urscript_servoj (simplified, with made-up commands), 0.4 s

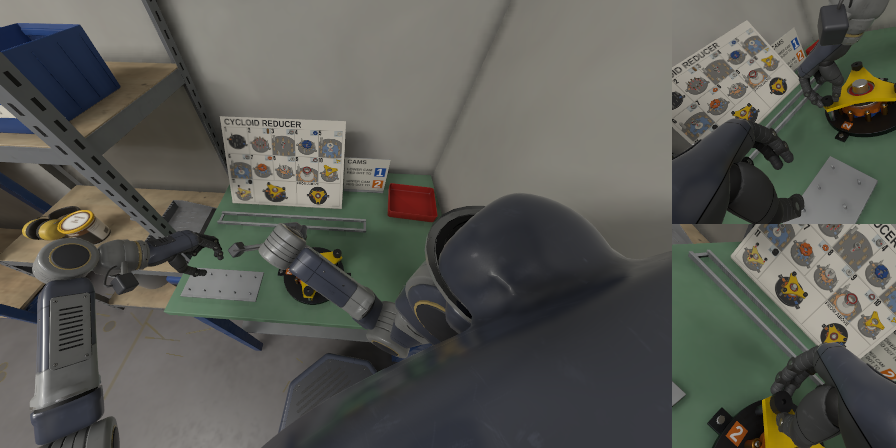R joints -9 10 -18 111 -27 -96 46, 443 -129 75, 1 0 -100, 89 -46 1, 14, tips 5 33 123, 25 60 125, 8 64 125, -9 40 59, -21 39 53. L joints 29 42 -43 82 71 -87 -40, 496 65 130, -13 -22 -97, -36 92 -16, 36, tips 15 -21 124, 24 -72 125, 6 -73 125, -10 -41 66, -22 -38 59. Torso joints 631. Base. Head -36 53. Camera 95 -41 644, 49 -35 -80, -58 -81 0
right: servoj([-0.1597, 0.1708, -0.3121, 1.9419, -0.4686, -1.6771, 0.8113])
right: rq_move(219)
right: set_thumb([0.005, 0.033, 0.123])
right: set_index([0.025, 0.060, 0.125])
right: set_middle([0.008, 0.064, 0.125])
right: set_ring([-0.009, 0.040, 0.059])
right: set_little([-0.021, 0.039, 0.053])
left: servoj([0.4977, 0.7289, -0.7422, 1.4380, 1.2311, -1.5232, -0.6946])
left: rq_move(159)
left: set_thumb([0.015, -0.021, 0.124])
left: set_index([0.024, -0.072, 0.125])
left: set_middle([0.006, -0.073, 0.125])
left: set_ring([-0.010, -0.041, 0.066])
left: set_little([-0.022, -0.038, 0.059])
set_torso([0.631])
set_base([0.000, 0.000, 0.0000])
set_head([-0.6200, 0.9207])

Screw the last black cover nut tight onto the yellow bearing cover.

right: servoj([-0.1692, 0.1824, -0.3140, 1.9324, -0.4879, -1.7080, 0.8512])
right: rq_move(254)
right: set_thumb([0.025, 0.069, 0.107])
right: set_index([0.021, 0.044, 0.118])
right: set_middle([0.005, 0.044, 0.116])
right: set_ring([-0.010, 0.041, 0.057])
right: set_little([-0.021, 0.040, 0.052])
left: servoj([0.4984, 0.7281, -0.7423, 1.4390, 1.2312, -1.5234, -0.6947])
left: set_thumb([0.016, -0.021, 0.125])
left: set_little([-0.021, -0.038, 0.059])
set_base([0.000, 0.000, -0.0007])
